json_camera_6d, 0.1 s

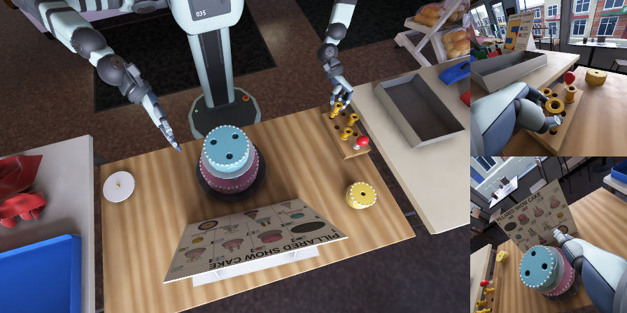R -129 -103 583, 95 4 31, -10 97 20, 25, tips 46 87 63, 22 121 81, 3 129 86, -15 122 82. L 390 -188 828, -20 91 35, -95 -27 17, 8, tips 13 -23 104, 14 -52 105, 6 -36 56, -8 -34 50. Base. Camera 799, -5 -40 -91
{"right": {"position": [-0.129, -0.103, 0.583], "rotation": [0.290, 0.226, -0.930, -0.105, 0.973, 0.204], "gripper": 0.025, "thumb": [0.046, 0.087, 0.063], "index": [0.022, 0.121, 0.081], "middle": [0.003, 0.129, 0.086], "ring": [-0.015, 0.122, 0.082]}, "left": {"position": [0.390, -0.188, 0.828], "rotation": [-0.251, 0.299, -0.921, -0.947, -0.272, 0.170], "gripper": 0.008, "thumb": [0.013, -0.023, 0.104], "index": [0.014, -0.052, 0.105], "middle": [0.006, -0.036, 0.056], "ring": [-0.008, -0.034, 0.050]}, "base": [0.000, 0.000, 0.000]}

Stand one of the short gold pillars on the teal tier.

{"right": {"position": [-0.129, -0.104, 0.583], "rotation": [0.289, 0.226, -0.930, -0.104, 0.973, 0.205], "gripper": 0.024, "thumb": [0.046, 0.087, 0.063], "index": [0.022, 0.120, 0.082], "middle": [0.003, 0.129, 0.086], "ring": [-0.015, 0.121, 0.082]}, "left": {"position": [0.364, -0.192, 0.790], "rotation": [-0.267, 0.294, -0.918, -0.939, -0.295, 0.179], "gripper": 0.000, "thumb": [0.013, -0.032, 0.102], "index": [0.015, -0.044, 0.102], "middle": [0.005, -0.036, 0.054], "ring": [-0.008, -0.035, 0.048]}, "base": [0.000, 0.000, 0.000]}
